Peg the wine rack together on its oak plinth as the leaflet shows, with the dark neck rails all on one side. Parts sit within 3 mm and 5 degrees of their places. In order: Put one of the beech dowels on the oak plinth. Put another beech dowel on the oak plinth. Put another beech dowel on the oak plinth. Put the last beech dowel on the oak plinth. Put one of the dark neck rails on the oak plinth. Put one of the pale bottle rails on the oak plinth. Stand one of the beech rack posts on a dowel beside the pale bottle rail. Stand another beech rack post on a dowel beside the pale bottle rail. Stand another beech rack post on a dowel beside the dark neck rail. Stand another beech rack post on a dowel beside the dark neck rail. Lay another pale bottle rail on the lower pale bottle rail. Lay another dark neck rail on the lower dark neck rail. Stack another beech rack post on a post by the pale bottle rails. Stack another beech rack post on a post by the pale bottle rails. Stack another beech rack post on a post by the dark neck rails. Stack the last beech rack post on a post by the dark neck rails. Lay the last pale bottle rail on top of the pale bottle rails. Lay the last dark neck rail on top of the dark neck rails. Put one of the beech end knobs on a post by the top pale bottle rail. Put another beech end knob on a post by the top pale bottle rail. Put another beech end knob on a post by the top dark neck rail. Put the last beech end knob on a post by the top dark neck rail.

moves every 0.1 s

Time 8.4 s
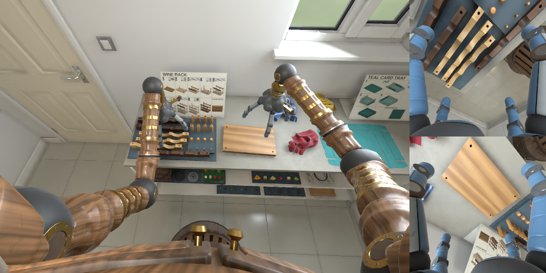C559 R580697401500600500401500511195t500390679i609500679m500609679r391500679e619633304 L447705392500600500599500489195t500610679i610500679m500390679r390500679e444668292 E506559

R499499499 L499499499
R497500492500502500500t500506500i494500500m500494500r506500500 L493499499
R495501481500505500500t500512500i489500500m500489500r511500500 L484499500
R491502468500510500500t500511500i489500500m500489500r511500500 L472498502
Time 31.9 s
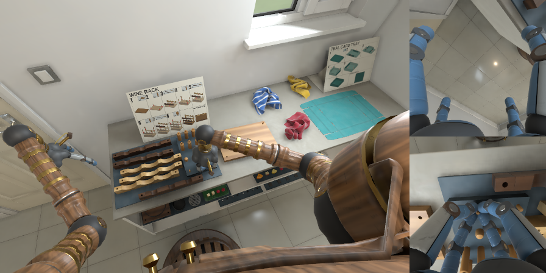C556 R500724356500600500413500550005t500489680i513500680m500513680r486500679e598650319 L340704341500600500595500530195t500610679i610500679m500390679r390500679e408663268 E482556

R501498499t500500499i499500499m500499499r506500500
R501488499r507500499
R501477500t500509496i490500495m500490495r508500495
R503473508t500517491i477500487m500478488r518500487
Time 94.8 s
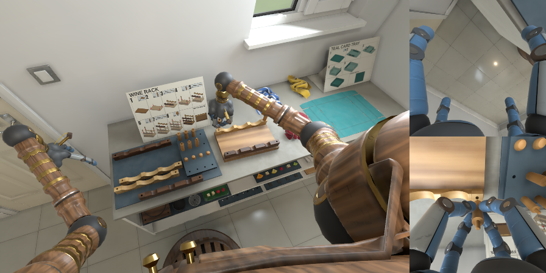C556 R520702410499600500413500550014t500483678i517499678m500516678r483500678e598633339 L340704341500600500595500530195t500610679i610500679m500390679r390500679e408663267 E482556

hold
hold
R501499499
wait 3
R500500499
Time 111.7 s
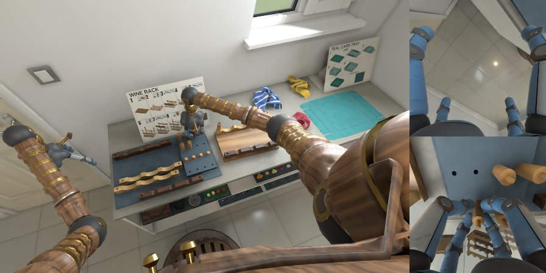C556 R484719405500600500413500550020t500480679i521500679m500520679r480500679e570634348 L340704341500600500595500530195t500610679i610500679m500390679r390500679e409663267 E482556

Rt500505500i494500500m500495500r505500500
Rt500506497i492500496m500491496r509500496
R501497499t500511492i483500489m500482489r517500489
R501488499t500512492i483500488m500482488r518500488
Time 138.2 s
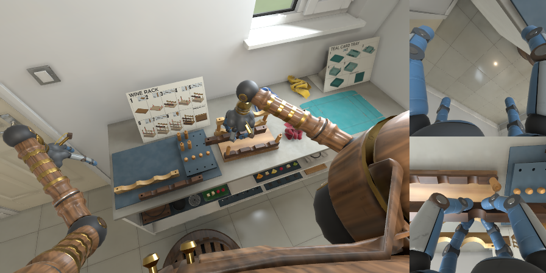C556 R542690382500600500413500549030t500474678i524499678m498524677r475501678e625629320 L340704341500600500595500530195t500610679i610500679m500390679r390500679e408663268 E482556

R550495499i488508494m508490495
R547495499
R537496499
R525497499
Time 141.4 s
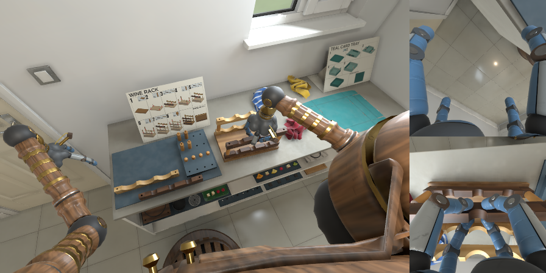C556 R565695381502600501413501550030t500475677i524499678m499525678r475501678e637627305 L340704341500600500595500530195t500610679i610500679m500390679r390500679e408663268 E482556

hold
R500501499500499501500
R500503499
R500505499
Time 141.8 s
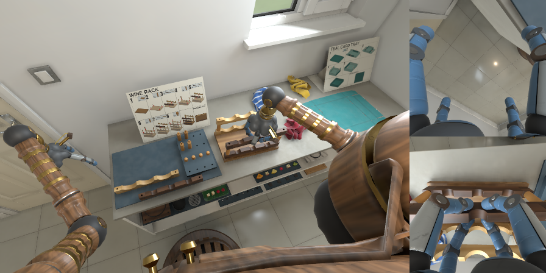C556 R565695381501600501413500549030t500475677i524499677m499525677r476501677e637627305 L340704341500600500595500530195t500610679i610500679m500390679r390500679e408663268 E482556

R500507499
R500508500
R500502500t499508496i489509494r512491493
hold
hold
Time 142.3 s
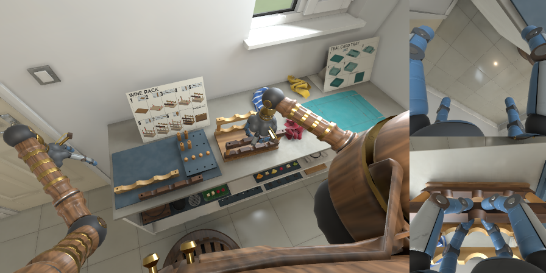C556 R565697381500600501413500549030t500474678i524499677m499524677r475501678e636627304 L340704341500600500595500530195t500610679i610500679m500390679r390500679e408663268 E482556

Rt499507496i489506495m506490495r511494494
Rt500504499i495504498m504495498r505496498
R500500499t500499500i500501500m501500500r500500501
Ri501500500m500501500r499500500
R500500499t500498500i502501500m501502500r499499500
Rt500498500i502501500m501502500r498499499
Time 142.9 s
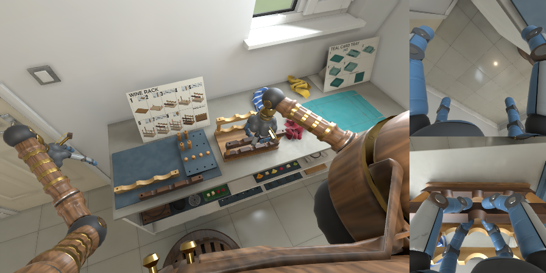C556 R565698381501600501413500549035t500472678i526498677m498526677r474502678e636627304 L340704341500600500595500530195t500610679i610500679m500390679r390500679e408663268 E482556

Rt500497500i503501500m501503500r497499500
Rt500494500i507501500m502507500r493499500
R499496498i507501501m501506501
R499483498t500497501m501505501r495499501
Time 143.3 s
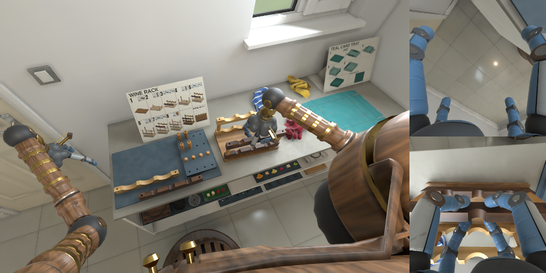C556 R565696380501600501413500549046t500466678i533499678m499532678r467501678e636627304 L340704341500600500595500530195t500610679i610500679m500390679r390500679e408663268 E482556

R498471499t500502501i499501501m501499501r502499501
R491470500t500508501i497501501m501497501
R480476500t500505500i496500500m500496500r505500500
R466485501t500506500i495500500m500495500r505500500
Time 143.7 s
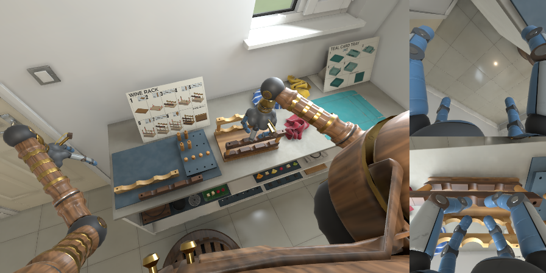C556 R559685381501600501413500549038t500472679i530500679m500530679r470500679e636625309 L340704341500600500595500530195t500610679i610500679m500390679r390500679e408663268 E482556

R454494502i495500500m500495500r505500500
R449501502t500501500i499500500m500499500r501500500e471507534
R449504502500500500500t500504498i494500497m500494497r507500497e469507532
R449507501t500501500i498500500m500498500r501500500e467509529
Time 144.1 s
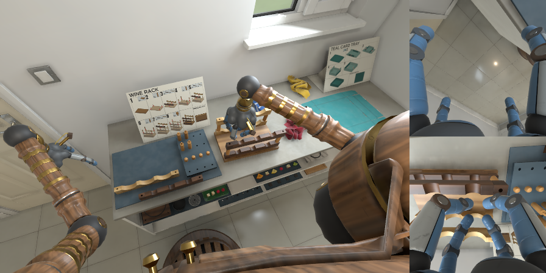C556 R540685382501600501413501549031t500475679i526500678m500526678r474500678e624627323 L340704341500600500595500530195t500610679i610500679m500390679r390500679e408663268 E482556

R450509501500500501500e465509527
R450510501t500498501e464509525
R450511501t500499500e462508524
R450512502e461508522
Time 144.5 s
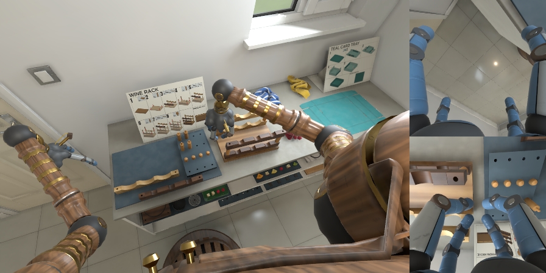C556 R514691383501600500413501549030t500475679i525500679m500525679r475500679e608631334 L340704341500600500595500530195t500610679i610500679m500390679r390500679e408663268 E482556

R451512502e460506521
R451512501e460505519
R452512502501501501500e459504517
R453514502e459503515
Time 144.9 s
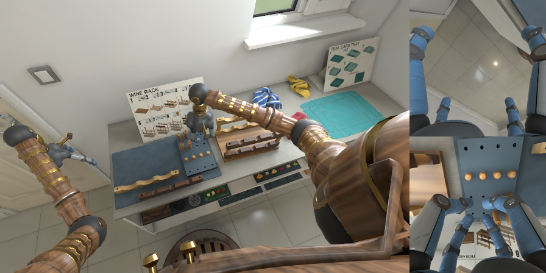C556 R492697385501600500413501550030t500475679i525500679m500525679r475500679e590634343 L340704341500600500595500530195t500610679i610500679m500390679r390500679e409663267 E482556

R456514502e461502513
R467513501
R479511501
R492506500
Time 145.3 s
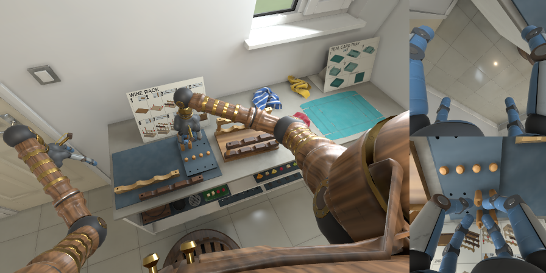C556 R479702385501600500413501550030t500475679i525500679m500525679r475500679e576634347 L340704341500600500595500530195t500610679i610500679m500390679r390500679e409663267 E482556

hold
R502500499
R501500499
hold
hold
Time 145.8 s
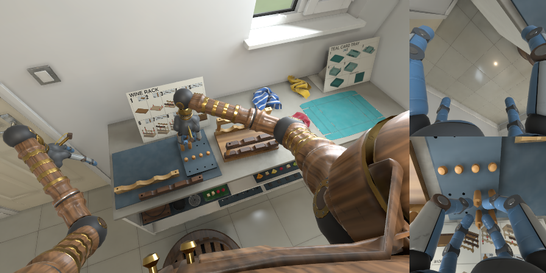C556 R479703385500600500413500550030t500475679i525500679m500525679r475500679e576635347 L340704341500600500595500530195t500610679i610500679m500390679r390500679e409663267 E482556

R501507500
R501516500
R501525499499500500500
R501529500
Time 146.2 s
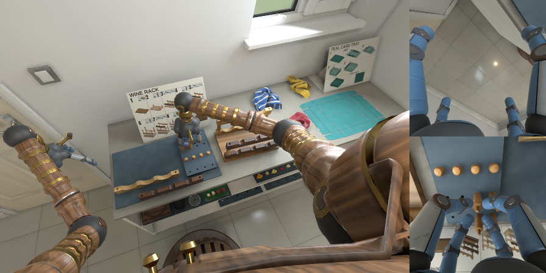C556 R479710386500600499413500550030t500475679i525500679m500525679r475500679e575637345 L340704341500600500595500530195t500610679i610500679m500390679r390500679e409663267 E482556

R502525499e496505496
R501518499t500503500i497500500m500497500r503500500
R501510499t500505500i495500500m500495500r505500500
R501504499t500505500i495500500m500495500r505500500
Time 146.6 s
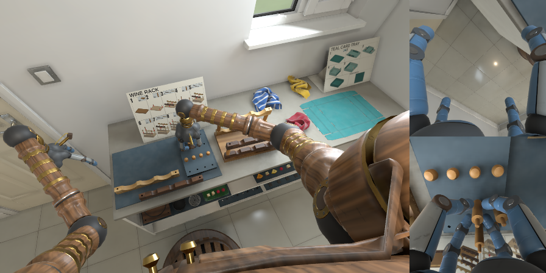C556 R479719385500600499413501550026t500477679i523500679m500523679r477500679e574639343 L340704341500600500595500530195t500610679i610500679m500390679r390500679e409663267 E482556

Rt500505500i495500500m500495500r506500500
Rt500505500i495500500m500495500r505500500
Rt500505497i492500496m500492496r508500496
R501497499t500511493i483500490m500483490r516500490
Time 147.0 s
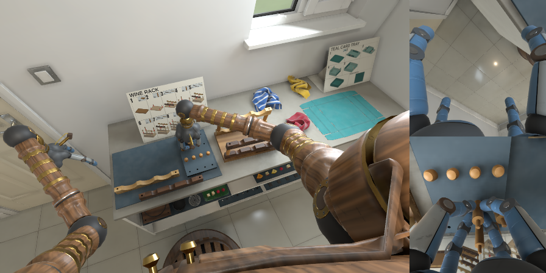C556 R479719386500600499413500550018t500482679i519500680m500519680r481500680e574640343 L340704341500600500595500530195t500610679i610500679m500390679r390500679e409663267 E482556

R501488499t500514491i479500486m500478486r521500486
R501476500i481500488m500480488r519500488
R505463502t500515491i478501486m499478486r522500486
R511454503t500516491i476501485m499476485r523500486e510484512
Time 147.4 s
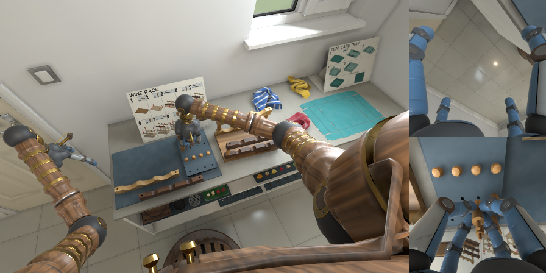C556 R480712386500600500413500550015t500483678i518500678m501517678r483500678e576637344 L340704341500600500595500530195t500610679i610500679m500390679r390500679e409663267 E482556

R520454506t500516490m499476484r523500485e517482511
R529458511e521483508
R537465514e525485503
R542471515e528486500
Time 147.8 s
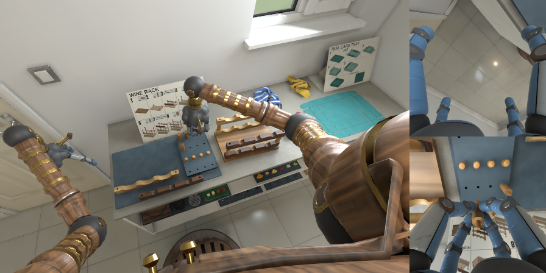C556 R490692390500600500413500550014t500483677i517500678m500517678r483500678e587630347 L340704341500600500595500530195t500610679i610500679m500390679r390500679e409663267 E482556

R546477516t500516490i475501484m499475484r524499485e529487498
R547482517e529488496
R548485518e527488494
R549488519e526489493
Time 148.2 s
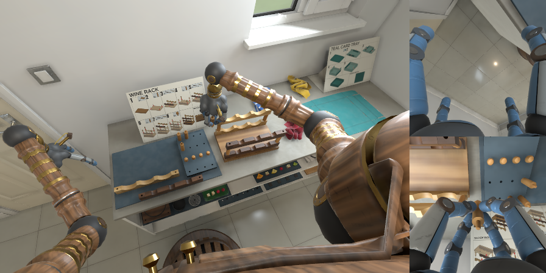C556 R512682399500600500413500550014t500483677i517500678m500517678r483500678e601625344 L340704341500600500595500530195t500610679i610500679m500390679r390500679e408663267 E482556

R549491518e525490492
R549492518e524489492
R549493518e522489492
R549495518e520490492
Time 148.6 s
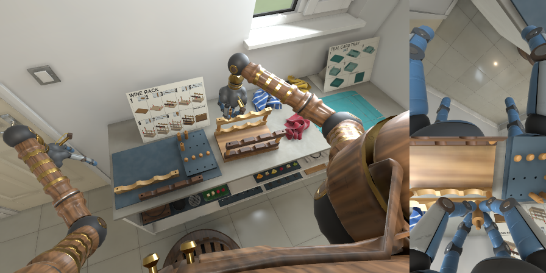C556 R534679407499600499413500550014t500483677i517500678m500517678r483500678e612621339 L340704341500600500595500530195t500610679i610500679m500390679r390500679e408663267 E482556

R549495518e519489493
R549495518e517489494
R549496518e516489494
R548496518e514489495
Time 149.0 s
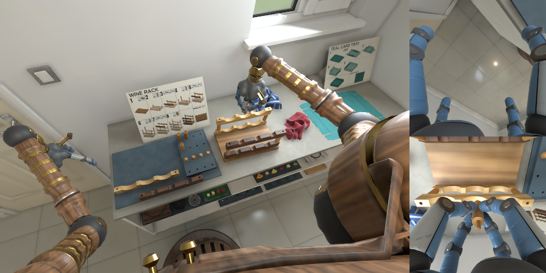C556 R554677415500600499413500550014t500483677i517500678m500517678r483500678e621616335 L340704341500600500595500530195t500610679i610500679m500390679r390500679e408663267 E482556

R548496518e512489496
R548497518e511489497
R548498518e509489498
R545499516e506490500
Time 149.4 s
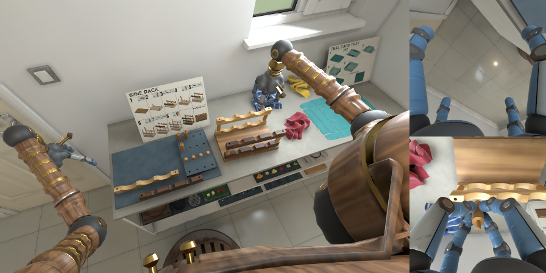C556 R578676425499600499413500550014t500483677i517500678m500517678r483500678e627611333 L340704341500600500595500530195t500610679i610500679m500390679r390500679e408663267 E482556

R535501512e503493501
R523503508e500497502
R510502503e499499502
hold
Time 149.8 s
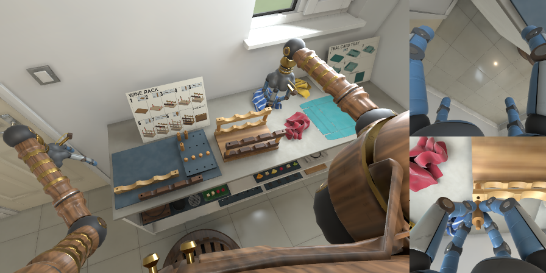C556 R590678429499600499413500550014t500483677i517500678m500517678r483500678e628609332 L340704341500600500595500530195t500610679i610500679m500390679r390500679e408663267 E482556

R499499498
hold
hold
hold
R498498499
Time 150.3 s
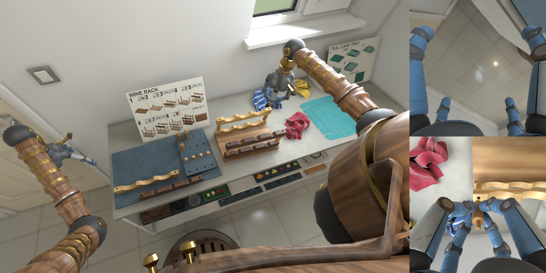C556 R590678429500600499413500550014t500483677i517500678m500517678r483500678e629609332 L340704341500600500595500530195t500610679i610500679m500390679r390500679e408663267 E482556

R497498498
hold
hold
hold
R499500499
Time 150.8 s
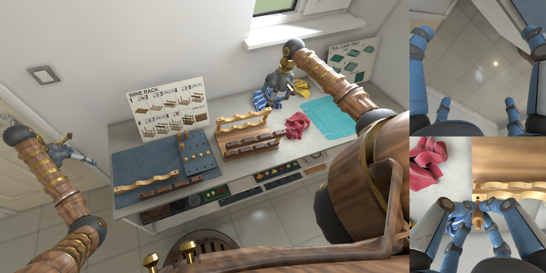C556 R589678429500600499413500550014t500483677i517500678m500517678r483500678e629609332 L340704341500600500595500530195t500610679i610500679m500390679r390500679e408663267 E482556

R500502498
R500504497
R500504497
R499504497
